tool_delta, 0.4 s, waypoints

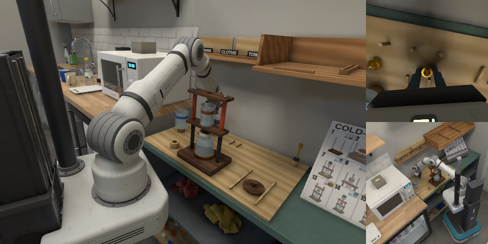R 174 492 1004, 0 100 1, 86 1 -52, 31. Base. Camera 520, 1 40 92, 100 -4 0

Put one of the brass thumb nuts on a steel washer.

R499500489500500500484 B500500500
